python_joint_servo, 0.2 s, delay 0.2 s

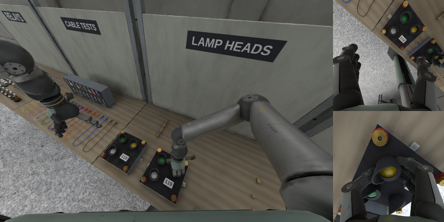R joints 82 16 -120 112 -63 -19 -7, 351 -60 82, -1 0 -100, -98 -18 1, 52, tips 0 -36 145, 23 24 146, 0 34 146, -23 25 147. L joints 149 63 -142 121 -81 22 -122, 425 381 390, -1 0 -100, 17 -98 0, 126, tips 0 76 145, 23 -74 147, 0 -74 147, -23 -74 147. Torso joints 923. Base. Camera 135 1 800, 69 -1 -73, -1 -100 0
right.servo_j([1.424, 0.282, -2.094, 1.963, -1.093, -0.335, -0.115])
right.gripper.move(0.052)
right.move_thumb(0.000, -0.036, 0.145)
right.move_index(0.023, 0.024, 0.146)
right.move_middle(0.000, 0.034, 0.146)
right.move_ring(-0.023, 0.025, 0.147)
left.servo_j([2.603, 1.099, -2.479, 2.106, -1.417, 0.382, -2.132])
left.gripper.move(0.126)
left.move_thumb(0.000, 0.076, 0.145)
left.move_index(0.023, -0.074, 0.147)
left.move_middle(0.000, -0.074, 0.147)
left.move_ring(-0.023, -0.074, 0.147)
torso.move(0.923)
base.move(0.000, 0.000, 0.000)

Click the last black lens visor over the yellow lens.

right.servo_j([1.413, 0.279, -2.099, 1.949, -1.083, -0.341, -0.126])
right.gripper.move(0.036)
right.move_thumb(0.000, 0.005, 0.128)
right.move_index(0.023, 0.001, 0.138)
right.move_middle(0.000, 0.011, 0.140)
right.move_ring(-0.023, 0.001, 0.139)
left.servo_j([2.602, 1.098, -2.479, 2.103, -1.416, 0.383, -2.133])
